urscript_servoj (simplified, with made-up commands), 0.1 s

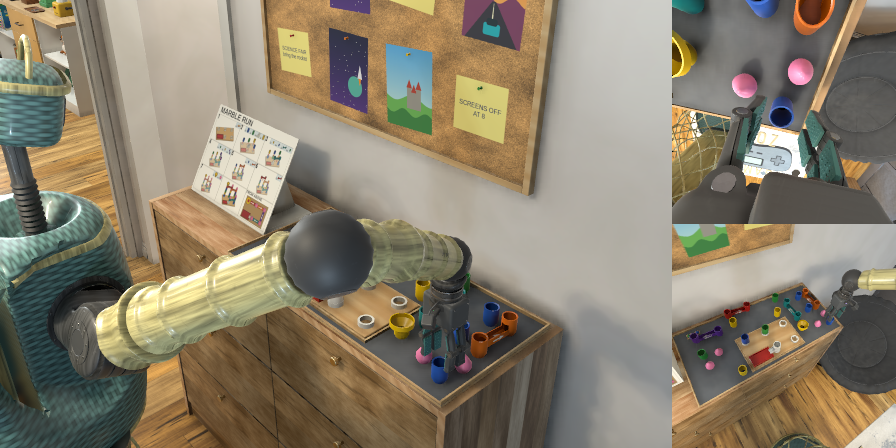R joints 158 51 3 110 -61 -58 25, 643 -508 84, 0 0 -100, -7 -100 0, 55. Torso joints 670. Base. Camera -243 -1204 1026, 57 66 -49, 75 -67 -3
servoj([2.7520, 0.8966, 0.0531, 1.9272, -1.0596, -1.0156, 0.4418])
rq_move(129)
set_torso([0.670])
set_base([0.000, 0.000, 0.0000])

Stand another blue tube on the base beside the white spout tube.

servoj([2.7371, 0.8928, 0.0544, 1.9295, -1.0633, -1.0008, 0.4478])
set_base([0.000, 0.000, 0.0005])
